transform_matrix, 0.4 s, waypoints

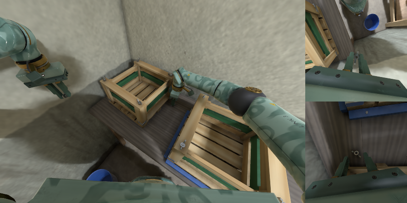R 585 -118 853, 0 0 -100, -92 39 0, 44. L 405 379 1082, -1 0 -100, -46 89 0, 16. Base. Camera 138 4 1383, 64 3 -77, 5 -100 0
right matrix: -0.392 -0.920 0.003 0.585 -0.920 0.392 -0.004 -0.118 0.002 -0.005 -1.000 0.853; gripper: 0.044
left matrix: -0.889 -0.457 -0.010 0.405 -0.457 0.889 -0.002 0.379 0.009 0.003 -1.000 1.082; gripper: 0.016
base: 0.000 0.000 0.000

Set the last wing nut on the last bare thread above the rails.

right matrix: -0.392 -0.920 -0.001 0.585 -0.920 0.392 0.002 -0.117 -0.002 0.001 -1.000 0.815
left matrix: -0.889 -0.457 -0.010 0.405 -0.457 0.889 -0.002 0.379 0.010 0.003 -1.000 1.082; gripper: 0.000
